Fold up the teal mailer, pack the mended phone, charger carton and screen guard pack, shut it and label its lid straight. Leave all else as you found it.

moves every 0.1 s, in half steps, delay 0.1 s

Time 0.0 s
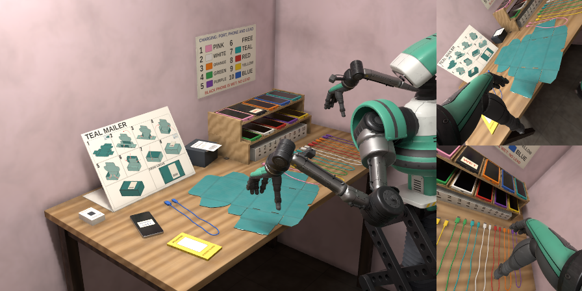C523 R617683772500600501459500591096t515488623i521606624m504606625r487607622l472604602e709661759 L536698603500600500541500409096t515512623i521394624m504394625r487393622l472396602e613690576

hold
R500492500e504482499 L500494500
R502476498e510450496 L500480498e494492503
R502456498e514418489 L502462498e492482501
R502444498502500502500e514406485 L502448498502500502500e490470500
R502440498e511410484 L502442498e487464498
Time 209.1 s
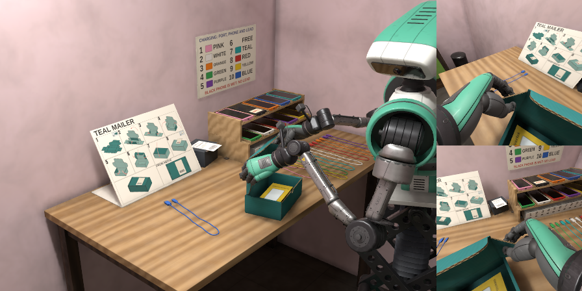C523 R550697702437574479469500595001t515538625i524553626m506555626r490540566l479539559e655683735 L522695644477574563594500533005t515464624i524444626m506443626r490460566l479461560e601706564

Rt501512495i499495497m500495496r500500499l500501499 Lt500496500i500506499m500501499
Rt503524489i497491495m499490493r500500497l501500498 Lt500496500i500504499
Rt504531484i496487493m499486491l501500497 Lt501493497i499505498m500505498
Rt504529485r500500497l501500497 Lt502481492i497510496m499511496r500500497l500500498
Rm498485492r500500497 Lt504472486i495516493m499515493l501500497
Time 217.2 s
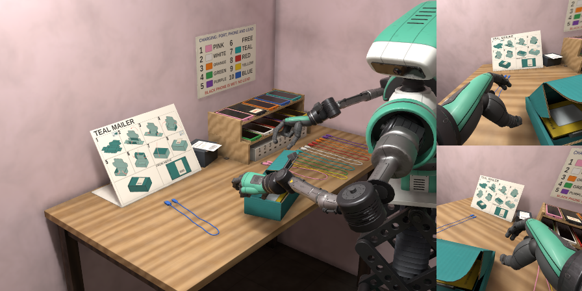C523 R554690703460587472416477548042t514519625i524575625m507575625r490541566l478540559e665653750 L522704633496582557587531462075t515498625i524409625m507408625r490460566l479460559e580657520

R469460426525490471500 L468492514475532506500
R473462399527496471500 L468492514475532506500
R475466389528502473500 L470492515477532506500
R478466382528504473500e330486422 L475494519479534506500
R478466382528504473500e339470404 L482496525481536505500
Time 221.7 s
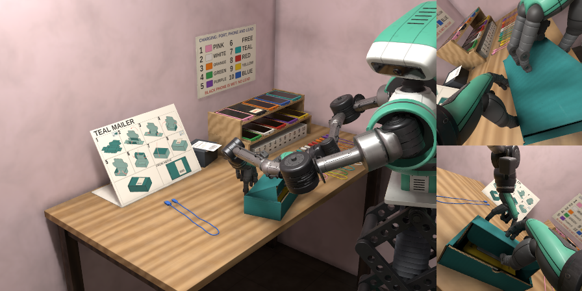C523 R550712665460589520419455538041t515519624i524575625m507576625r490541565l479540559e617669726 L524721670507600497467500406075t514498624i524408626m507408625r490460566l479460559e554664579

R504512499t500504500i500497500m500496500r500500497l500500497 Lt504501500
Rt500502500i500499500m500497500r500500497l500500498
Rt500501500m500498500l500500498
Rt500501500i500499500m500499500r500501498l500501499 Lt504500500
Ri500499500r500501500
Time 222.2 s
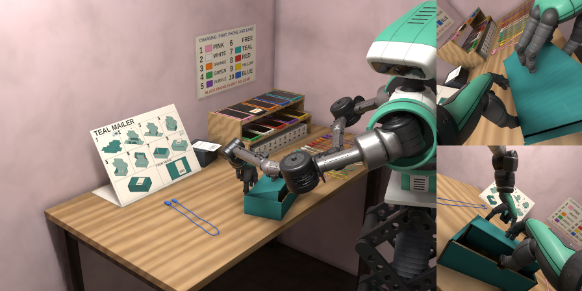C523 R550714665454586521422450537043t515517624i524574625m506576625r490540561l479540555e618670725 L524721670507600497467500406076t515499624i524408626m507408625r490460566l479460559e554664579

Ri500499500r500500501l500500501
Rt500506499m500497500
Rt500508499i500498500r499501499l500500499 Lt503499500
R500502500499500494500m500496499
R500498500493500483500r500501498
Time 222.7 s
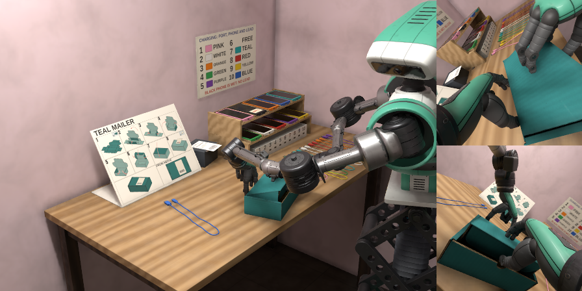C523 R550714664455587521421451537044t515516624i524575626m506576625r490542560l478540554e618670725 L524721670507600497467500406076t515498624i524408626m507408625r490460566l479460559e554664579

R502496500487500474500t500504500i500499500m500498500r500500499 Li500500499
R506494497487500470500t500499500i500499500m500499500r500499501l500500501
R510494496489500473500t500499500i500501500m500500501
R513496494490500479500t500499500i500501500m500499500 Lt503499501
R517496491491500483500t501500500i500501500m500499500e499494504 Li500500501
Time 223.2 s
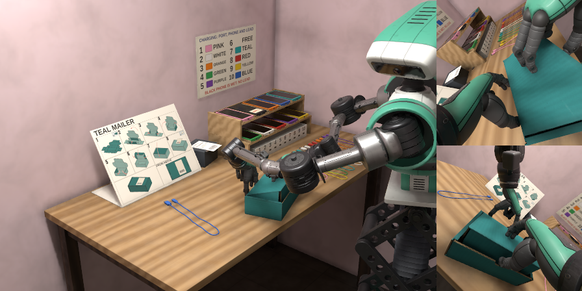C523 R552713664474596513414471541054t514512625i524578626m507582626r490541561l478540555e618668727 L524721670507600497467500406076t516499624i524408625m507408625r490460566l479460559e554664579

R519496491493500485500i500501500m500498499
R515496493496498489500t500496500i499505500m500501499r500500502l500500501 Lt498500500
R508498497497500492500t500497500i499506500r500499503l501499503
R504502497494500491500t500498500i500505499m499501499r500499503
R504508497491500481500i500501499r500500502l501499503 Lt499500500
